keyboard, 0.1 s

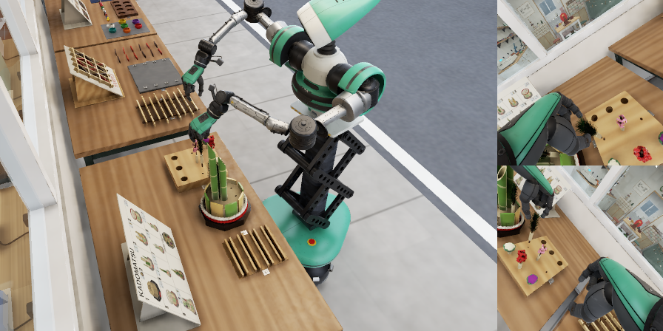R -241 969 1521, 0 100 0, -72 0 -70, 26, tips 14 18 124, 15 76 125, 6 43 75, -10 40 66, -22 39 59. L -200 1004 1266, -6 99 13, 91 0 41, 21, tips 15 -22 124, 15 -72 125, 6 -45 63, -10 -43 56, -22 -42 51. Base. Camera 1241, 0 67 74, 100 0 0

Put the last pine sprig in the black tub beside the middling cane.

L> d3 r10 s4 x15
